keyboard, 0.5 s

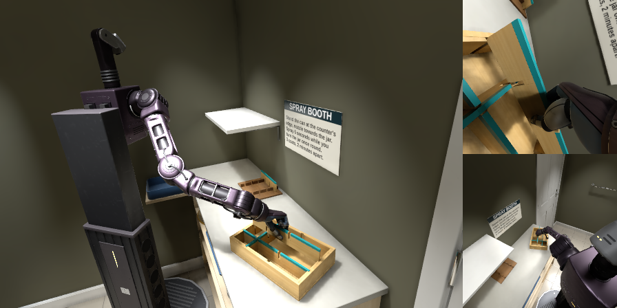R 122 576 720, 35 89 -29, 71 -5 70, 1, tips 13 32 105, 19 46 105, 5 46 105, -8 36 47, -19 35 43. Base. Camera 1510, -3 34 94, 100 9 0

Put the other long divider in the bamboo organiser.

> a1 f6 w1 x1
